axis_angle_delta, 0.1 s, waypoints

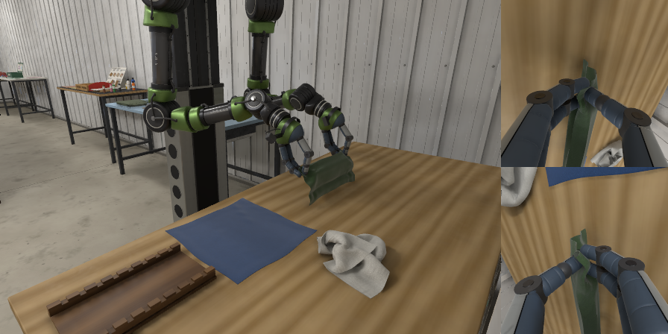R 506 -101 965, 44 0 -90, -90 0 -44, 0, tips 0 -9 144, 12 4 146, -12 3 146. L 505 138 964, 44 3 -90, 90 7 44, 0, tips 0 7 145, 12 -3 147, -12 -6 147. Base. Camera 980 -808 1279, -65 68 -34, 73 69 -1

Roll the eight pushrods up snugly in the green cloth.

right position: 1.4 0.0 -2.3; rotation: 0.04 -1.00 0.00 5.2; thumb: 0.0 2.3 -1.4; index: 0.0 -2.0 -1.1; middle: 0.0 -2.0 -1.1
left position: 1.5 0.0 -2.2; rotation: 0.02 -1.00 0.00 5.3; thumb: 0.0 -2.4 -1.4; index: 0.0 2.1 -1.2; middle: 0.0 2.1 -1.1
base: 0.0 0.1 0.0
